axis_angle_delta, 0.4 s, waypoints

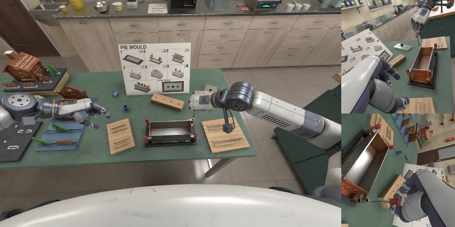R 477 -135 168, 46 -5 -89, 16 99 3, 3, tips 15 33 124, 16 57 126, 7 45 63, -10 43 56, -22 42 51. L 412 261 198, -13 -45 -88, -60 74 -29, 26, tips 15 -18 124, 15 -75 126, 7 -44 74, -10 -40 66, -22 -39 59. Base. Head -3 55. Camera 121 -4 646, 57 -3 -82, -5 -100 0

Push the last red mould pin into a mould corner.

right position: -0.3 -0.3 0.0; rotation: -0.07 0.69 -0.72 0.4; gripper: 0.0; thumb: 0.1 0.9 -0.3; index: 0.1 -0.9 -0.3; middle: 0.0 0.0 0.0; ring: 0.0 0.0 0.0; little: 0.1 -0.1 0.0
left position: 0.1 0.0 0.0; gripper: 2.7; thumb: 0.0 0.0 0.0; index: 0.0 -0.1 -0.1; middle: 0.0 0.0 0.0; ring: 0.0 0.0 0.0; little: 0.0 0.0 0.0
base: 0.0 0.0 0.0
head: -0.1 0.0
